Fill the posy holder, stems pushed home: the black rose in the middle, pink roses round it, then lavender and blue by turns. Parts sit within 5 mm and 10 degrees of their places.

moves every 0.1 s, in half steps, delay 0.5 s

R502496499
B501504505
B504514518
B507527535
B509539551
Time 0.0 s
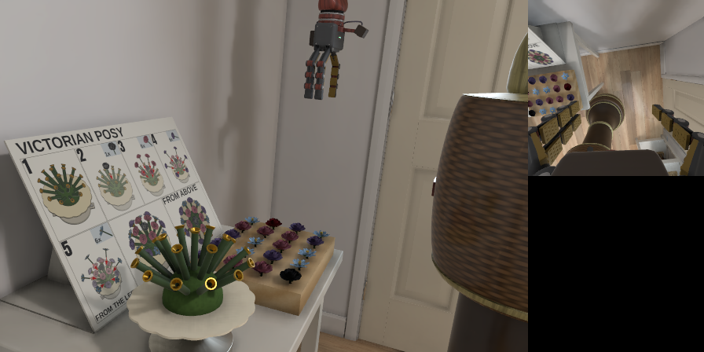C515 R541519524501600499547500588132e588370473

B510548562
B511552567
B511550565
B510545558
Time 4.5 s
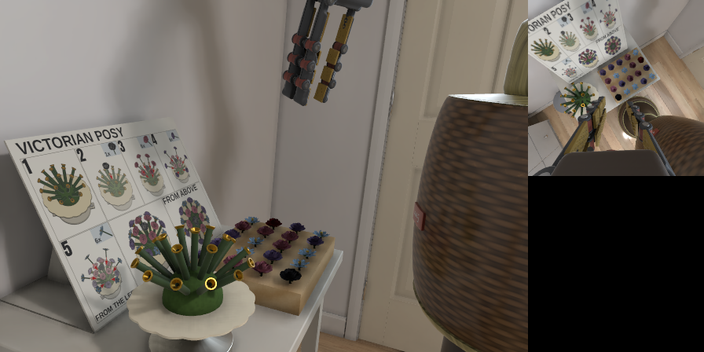C515 R519508408484597521579500562042e595359396

R502510502e494514499
R502520502e496524499
R502530502e498534500
R502536502e496538499
R502544502e490542500
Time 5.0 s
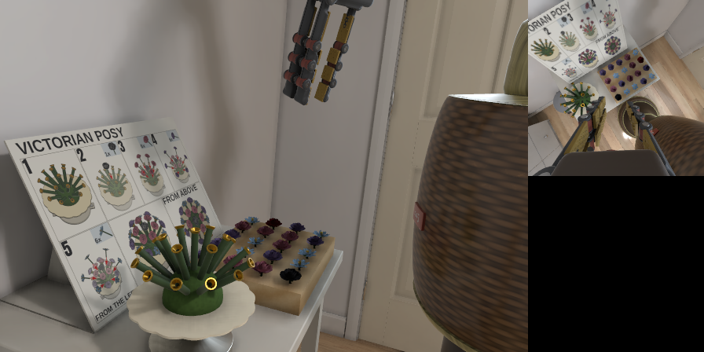C515 R519508408484597521579500562042e595359396

R502546502e490544500
R502544502e494544499
R503540503e498544500
R505538503e498542500
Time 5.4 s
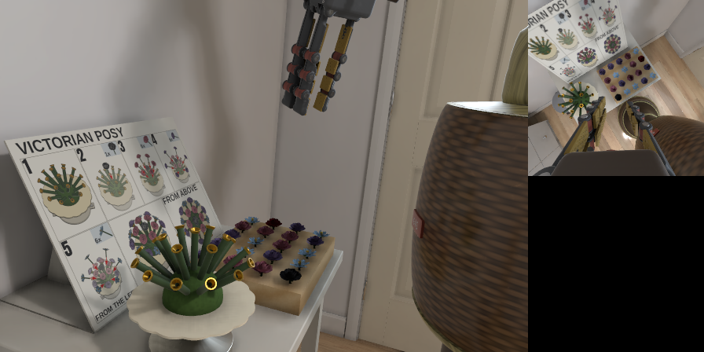C515 R519513408484597521579500562042e594365396

R504536501e498540500
R502536502e496540499
R500536502e496540499
R502536502e496540501
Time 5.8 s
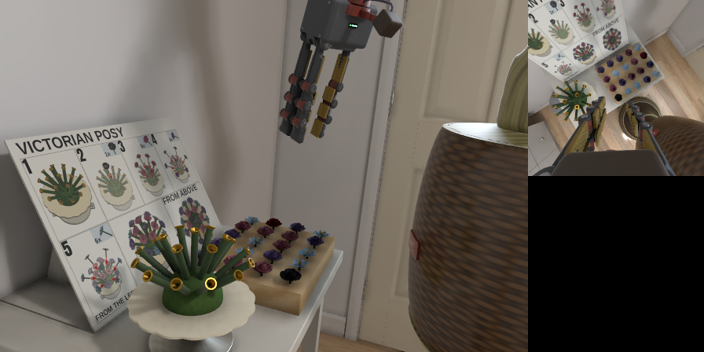C515 R519524408484597521579500562042e593374396

R502536502e498540500
R502536502e498540500
R502534502e498540500
R502534502e498538500
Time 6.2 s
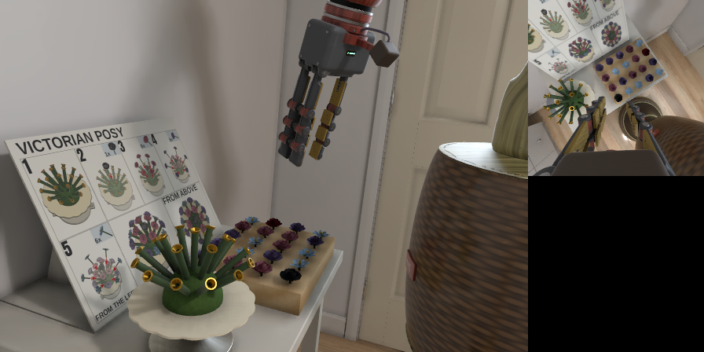C515 R519532408484597521579500562042e593383396

R502536502e496538501
R502536502e496538501
R502534502e498538500
R502534502e498538500
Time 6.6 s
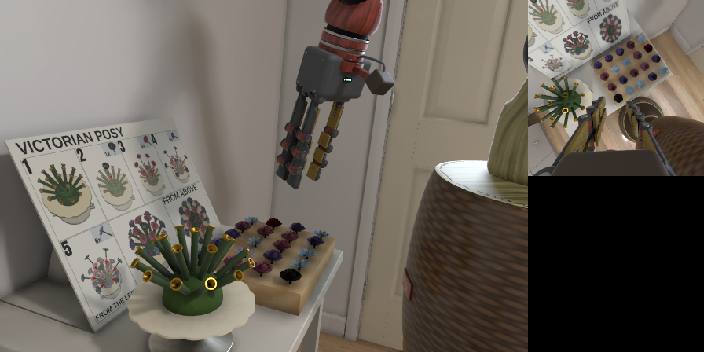C515 R519541408484597521579500562042e594391396

R502536502e496540499
R502534502e498538500
R502534502e496538501
R502532502e498536500
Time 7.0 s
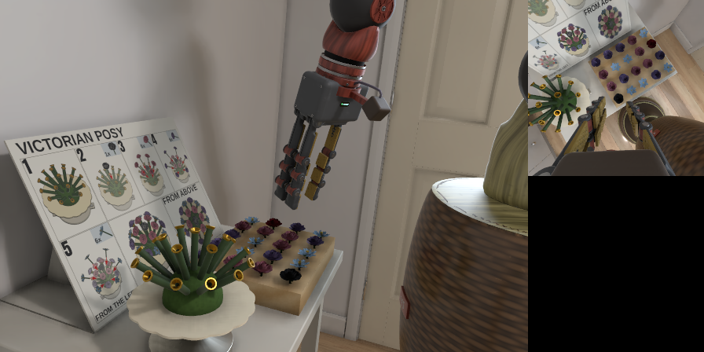C515 R519549408484597521579500562042e594399396

R502532502e498536500
R502534502e496536501
R502534502e496536501
R502532502e496536501
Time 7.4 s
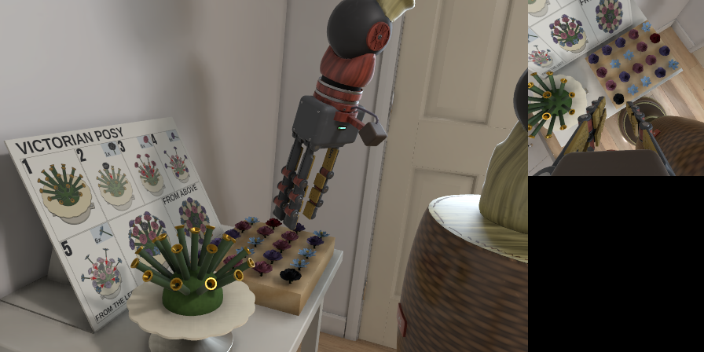C515 R519556408484597521579500562042e594405396

R502530502e498534500
R502528502e498534500
R502522502e504532501
R502512502e508526500
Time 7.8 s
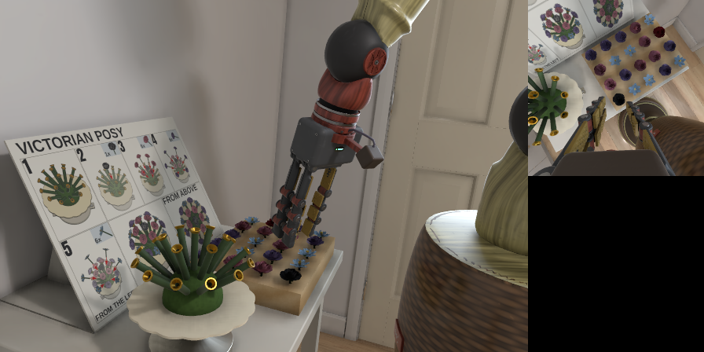C515 R519564408484597521579500562042e593415396

R502504502
hold
R500498502
hold
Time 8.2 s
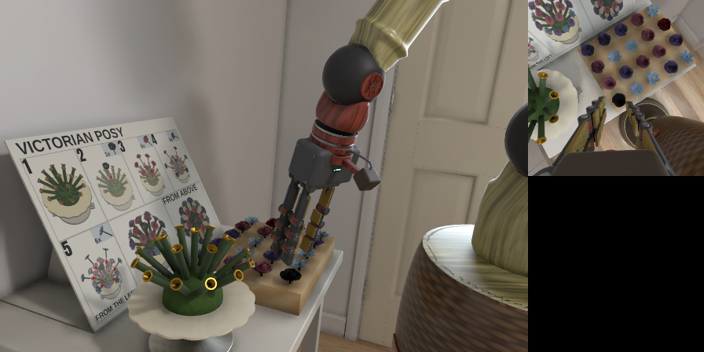C515 R519571408484597521579500562042e594422396

hold
R507498511
R509498521
R509502521
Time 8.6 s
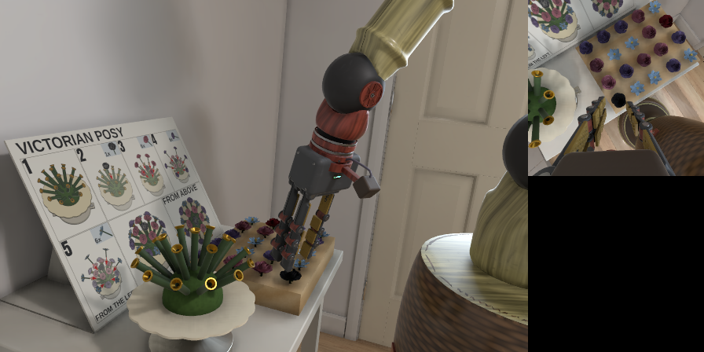C515 R519572408484596521579500562042e595423396

R505508515
R504508507
R501502504500498500500
hold
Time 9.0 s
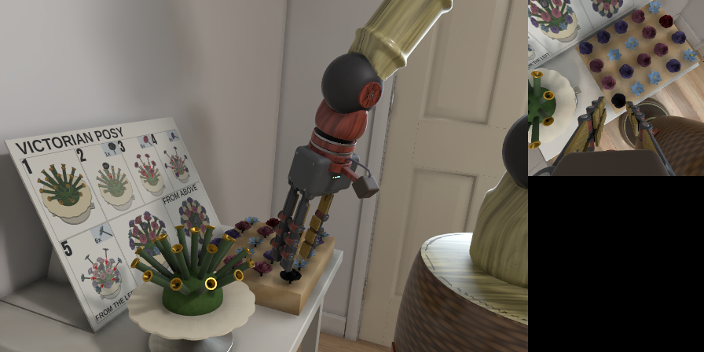C515 R519572410484597520579500562042e596423397

R502498502500500500500
hold
hold
R502496498
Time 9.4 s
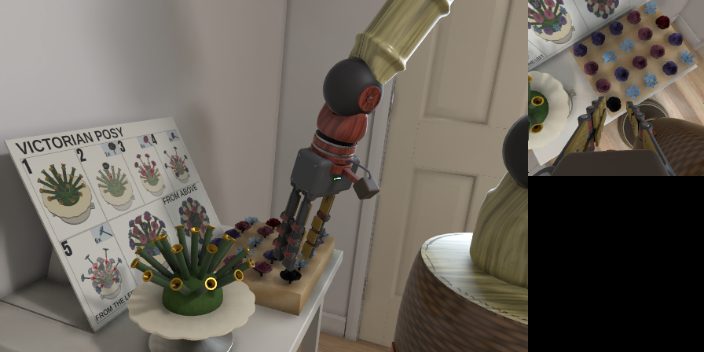C515 R520574412484597520579500562042e595424397

R501496496
R499510496
R500526500
R502534502
R502530502
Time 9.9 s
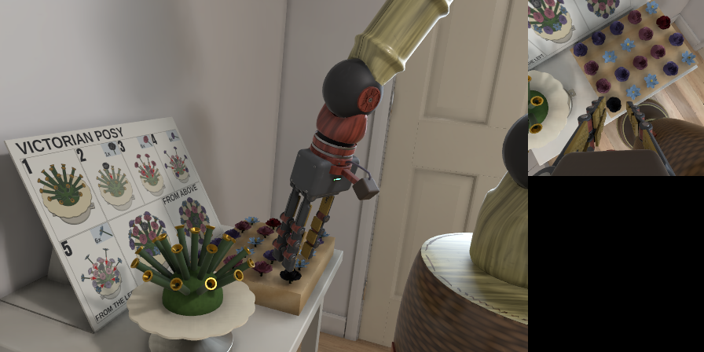C515 R520574412484597520578500562042e594424397

R502520502
R504510501
R502502502
hold
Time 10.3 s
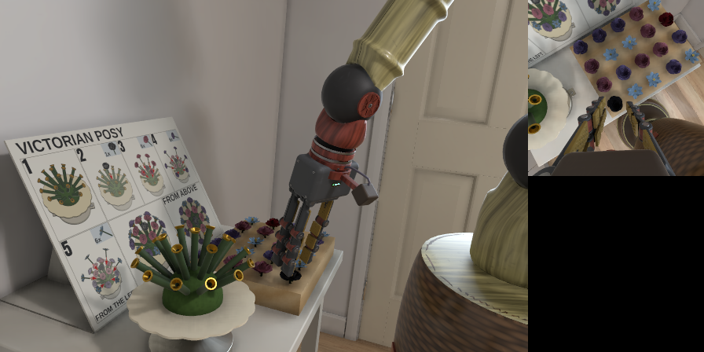C515 R520578411484597520578500562042e590426397

hold
R502498502500498500490
hold
hold
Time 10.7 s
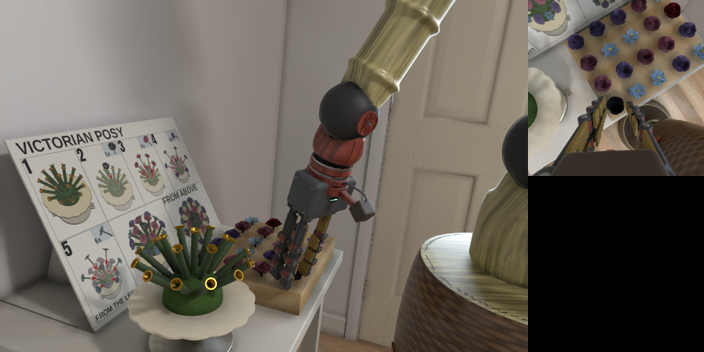C515 R520582411484597520578500562042e588428397

hold
hold
hold
hold
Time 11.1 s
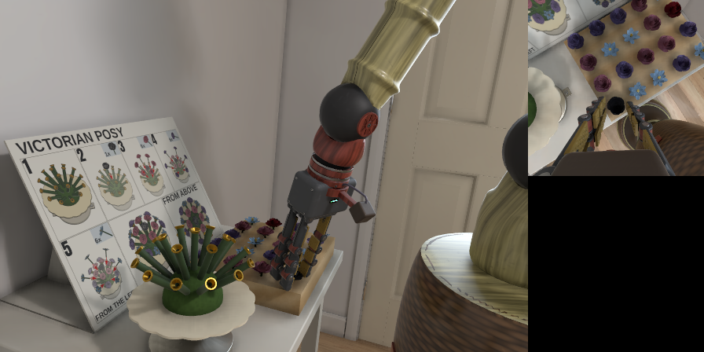C515 R520582411484597520578500563042e588428397

hold
R502494502500500500496
R502480502
R502462502
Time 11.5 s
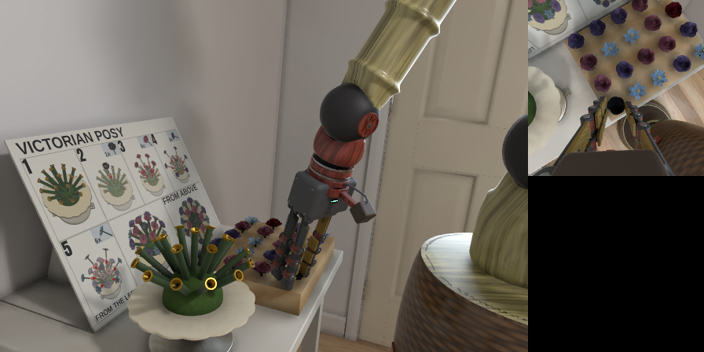C515 R520582411484597520578500563035e588428397

R502432502
R498406500498498500500
R488392490498490498500
R473394479500480498500
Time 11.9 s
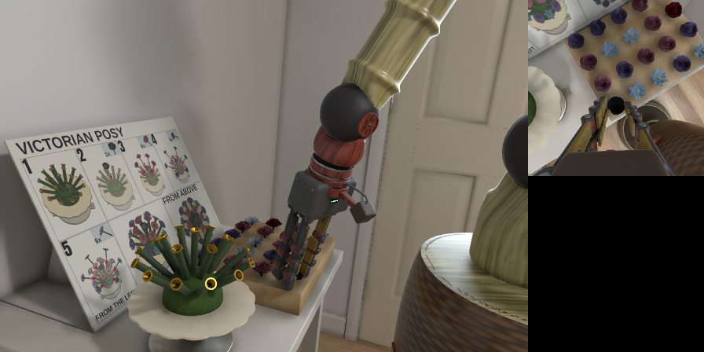C515 R520582411484597520578500563034e589427397

R453402465502474498500
R441412456500472498500
R433422447500470498500
R428432442498470498500
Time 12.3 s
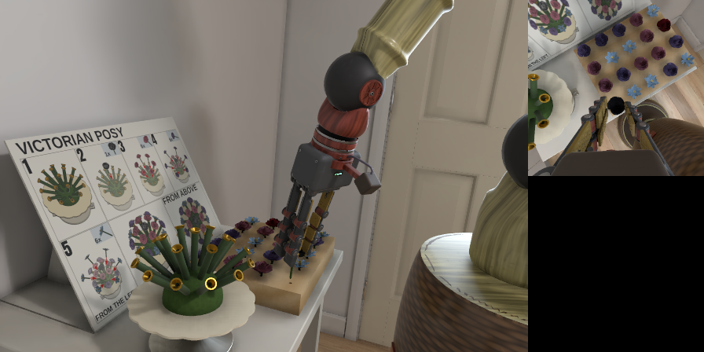C515 R519566411483597519577501564034e603420397

R423442437498470500500
R420450436498470502500
R423466437500474502500
R430482444498478502500
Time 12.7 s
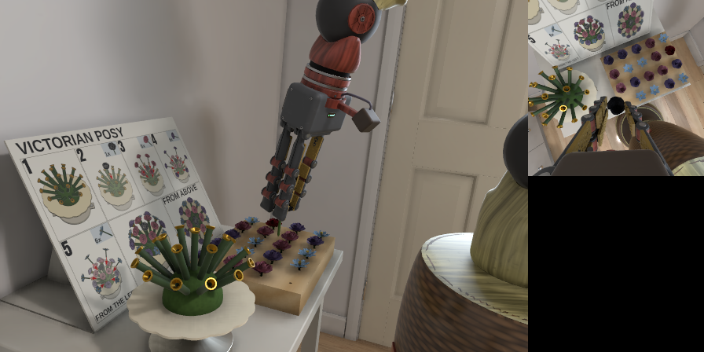C515 R509547403481597516563500577034e606417397

R451498462498484502500
R473506479
R492504493498496502500
R500500500
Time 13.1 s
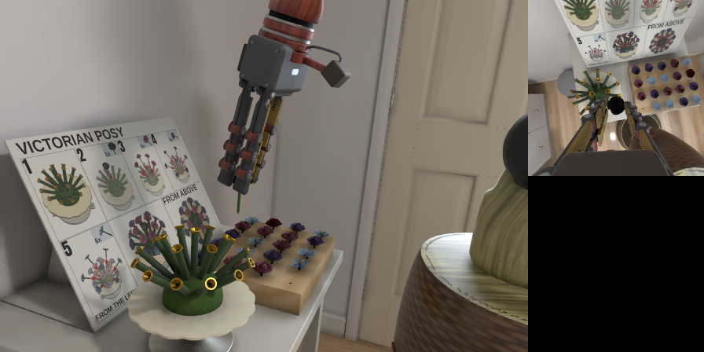C515 R492535390478597512545499589034e596416395

hold
hold
R500498500
hold
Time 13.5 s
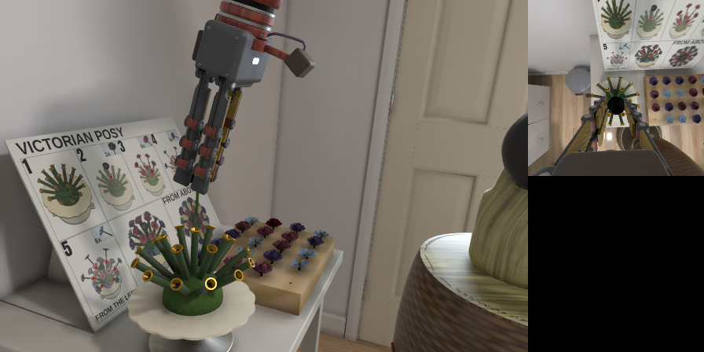C515 R482536382477597510537500593034e589417393

hold
hold
R504502501504500499500
R502510502506500499500
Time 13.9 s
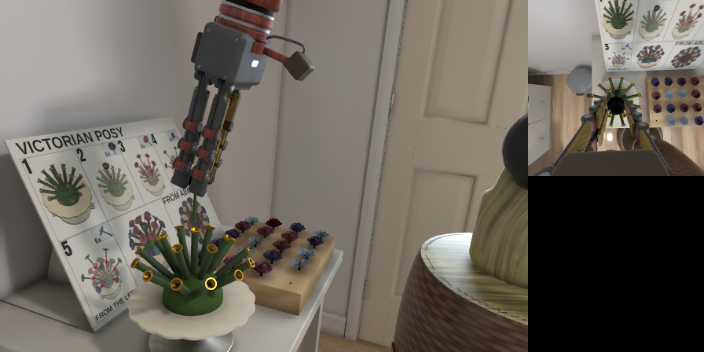C515 R482536382476597509536500593034e589417393

R502516502506500499500
R502518502
R505518503
R503518503
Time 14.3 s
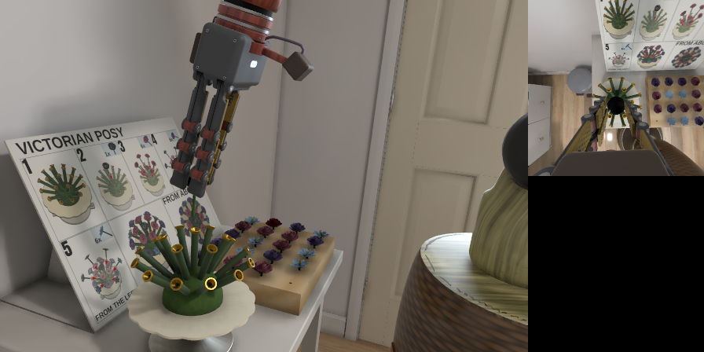C515 R482536382476597509536500593034e588417393

R502520502
R502524502
R502528502
R502528502
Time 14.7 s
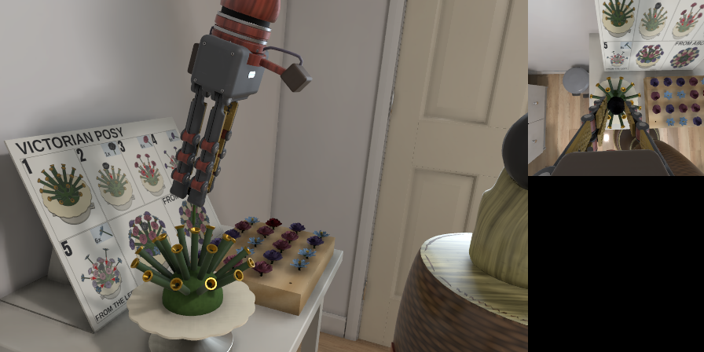C515 R482540382478597513536496593034e586418392

R502524502
R502516502
R502510502
R502506502
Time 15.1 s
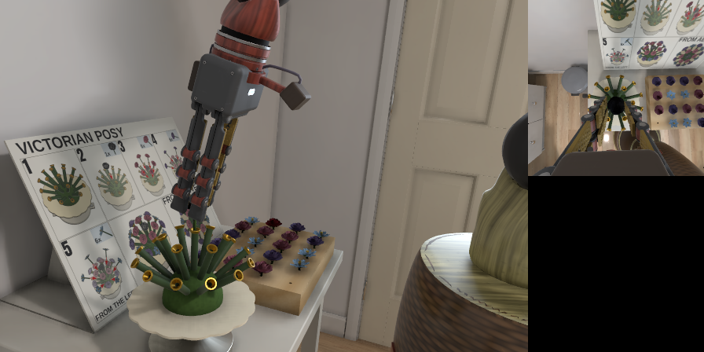C515 R482545382477597513536496593034e583419392

R502504502
hold
hold
R500498502500500500500
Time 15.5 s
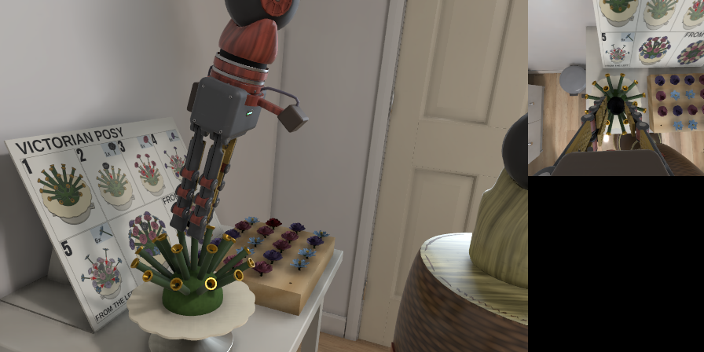C515 R482551382477597513536496593034e580420391

hold
hold
hold
R502496502
hold
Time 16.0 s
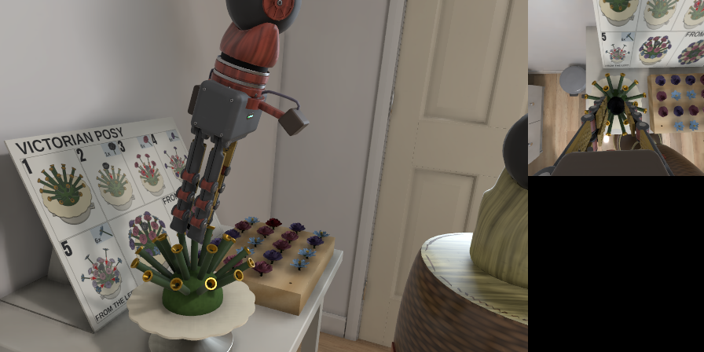C515 R482551382477596513536496593034e580420391

hold
hold
R502496502500500500510
R502496502500500500506
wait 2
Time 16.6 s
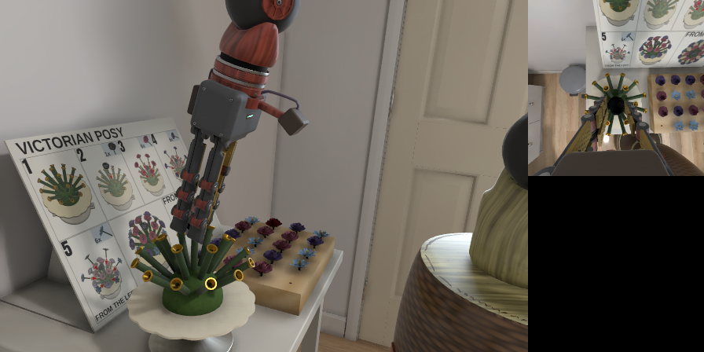C515 R482551382477596513536496593034e580420391

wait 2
R502496502
R506486501
R511470502500502498500
R515442513498508500500
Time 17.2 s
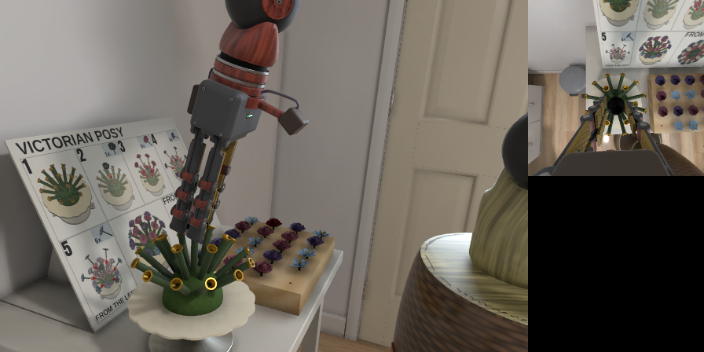C515 R482551382477597513536496593041e581420391

R520426533498514500500
R525440566498518500500
R527472592498522500500
R527508603500526500500
